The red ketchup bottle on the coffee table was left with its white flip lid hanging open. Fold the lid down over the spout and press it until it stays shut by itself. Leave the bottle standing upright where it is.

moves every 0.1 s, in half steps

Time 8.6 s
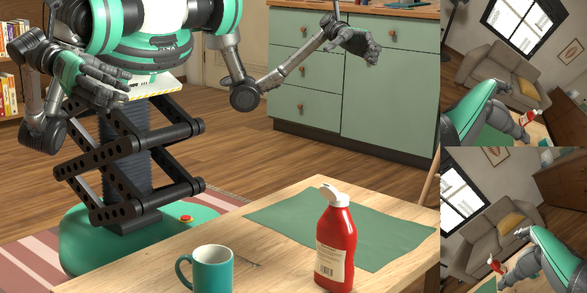C519 R454560515593534511511502401096t515488623i521606624m504606625r487607622l472604602e391609590 L582564628456524413411502545096t515512623i521394624m504394625r487393622l472396602e517609693

R500502500 L500502500
Rt507504501i500503499m500501500
Rt537527501i501509496m500509499r500504499
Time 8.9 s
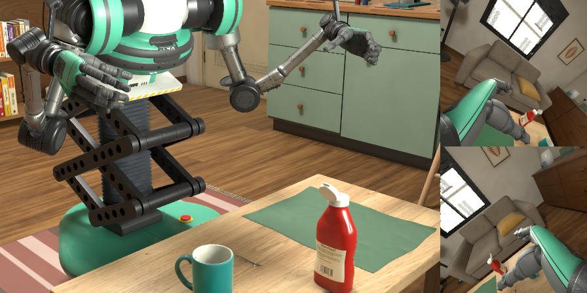C519 R455560515593534511511502401096t516489623i521606624m504606625r487607622l472604602e391609590 L582564628456524413411502545096t515512623i521394624m504394625r487393622l472396602e517609693

Rt558557487i503525486m500522495r499513495l497504497
Rt550582467i505530479m500539482r497528485l494509493
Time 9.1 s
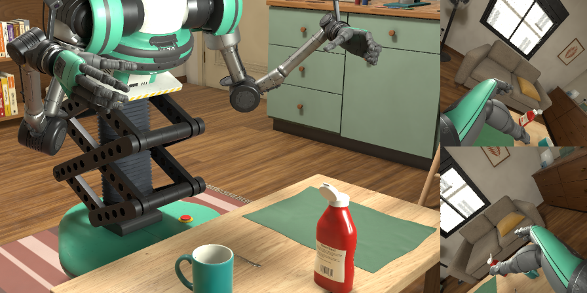C519 R455560515593534511511502401089t552512624i522615620m504617624r487612620l471605602e391609590 L582564628456524413411502545096t515512623i521394624m504394625r487393622l472396602e517609693

Rt510587453i505528478m500535479r496531480l490516486
Rt485561464i503516485r496521484l491516485
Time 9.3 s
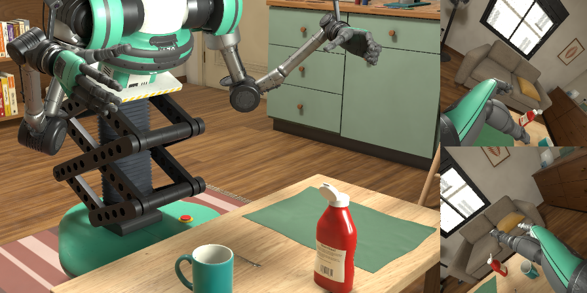C519 R455560515593534511511502401054t579570595i526635606m504644610r485634608l467611598e391609590 L582564628456524413411502545096t515512623i521394624m504394625r487393622l472396602e517609693

Rt480532480i501505495l494508492
Rt490510493i498497503m501500500r499502498
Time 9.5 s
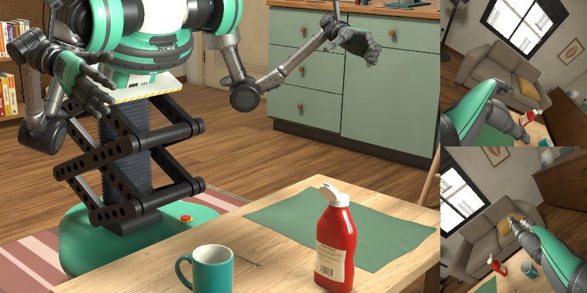C519 R455560515593534511511502401035t565596579i527642600m504651604r483641601l462619591e391609590 L582564628456524413411502545096t515512623i521394624m504394625r487393622l472396602e517609693

Rt496494505i493473521m500479514r500489509l499499500
Rt492478512i491441528m500426518r503447521l502477512
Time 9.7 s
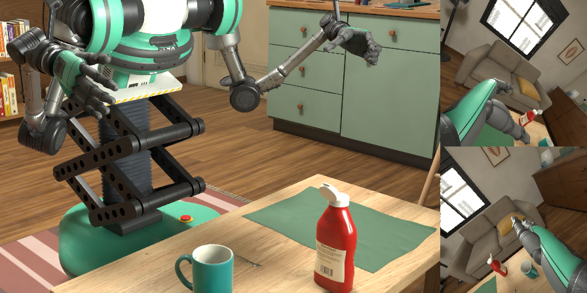C519 R455560515593534511511502401028t559601576i525638603m504650605r483642601l461617592e391609590 L582564628456524413411502545096t515512623i521394624m504394625r487393622l472396602e517609693

Rt482464511i493421519m501400483r506409497l510438505
Rt470456500i497438506m502421455r507415458l515425476
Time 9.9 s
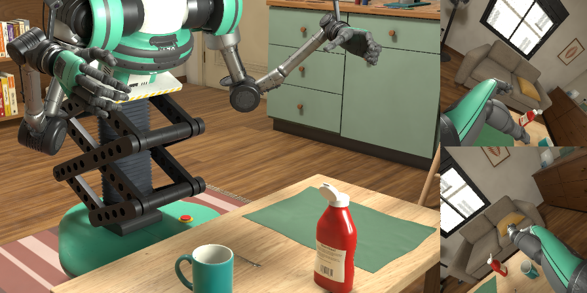C519 R455560515593534511511502401000t550582588i517586629m504578620r486587620l466590605e391609590 L582564628456524413411502545096t515512623i521394624m504394625r487393622l472396602e517609693

Rt473464494m502466455r504453450l512448458
Rt483478496i500489498l507484464
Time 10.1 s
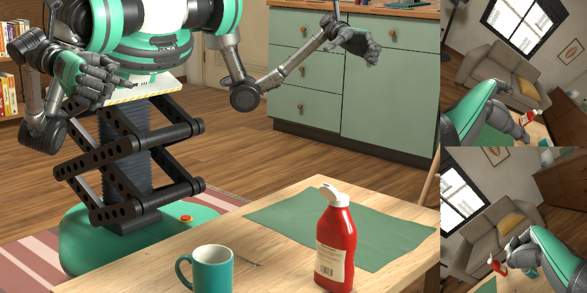C519 R455560515593534511511502401000t531555585i517556627m506545580r490541578l475540576e391609590 L582564628456524413411502545096t515512623i521394624m504394625r487393622l472396602e517609693

Rt493492497i500497499m500499494l503499484
Rt498498498i500497499r500500495
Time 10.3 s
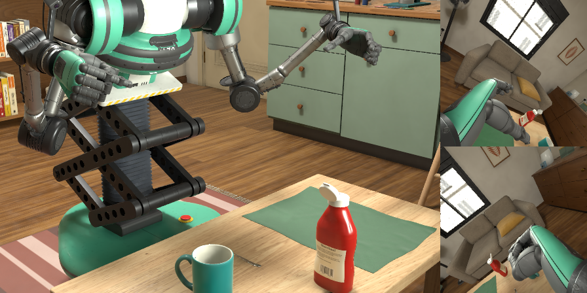C519 R455560515593534511511502401000t524546583i517553626m506544575r490540570l477539562e391609590 L582564628456524413411502545096t515512623i521394624m504394625r487393622l472396602e517609693

R512504498495498504500t498497498i500496499m500500499l501500498
R534506494489492506500t498498499i500497499
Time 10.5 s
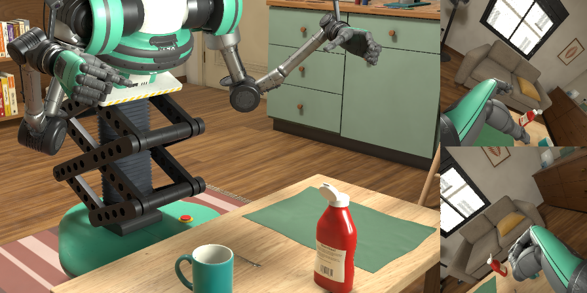C519 R455560515593534511511502401000t524546582i517550625m506544574r490540568l478539560e391609590 L582564628456524413411502545096t515512623i521394624m504394625r487393622l472396602e517609693

R555508489482488510500t499499499
R571510486476486516500t498500499
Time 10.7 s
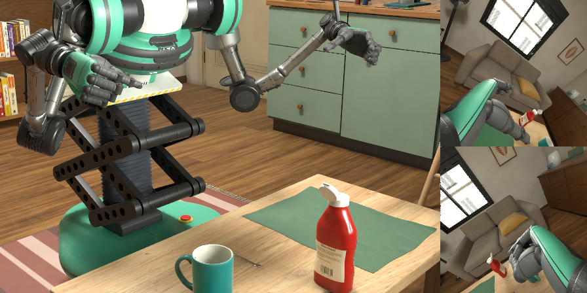C519 R459561514592537513515497401000t522544581i517548625m506544574r490540567l478539560e391608586 L582564628456524413411502545096t515512623i521394624m504394625r487393622l472396602e517609693

R577514486472484519500
R582518487471484520500
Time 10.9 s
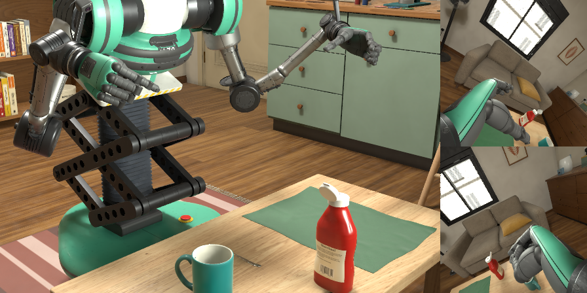C519 R469562512587547514523487403000t521544580i517548625m506544574r490540567l478539560e391607581 L582564628456524413411502545096t515512623i521394624m504394625r487393622l472396602e517609693

R582522487471484520500
R582524487473486521500
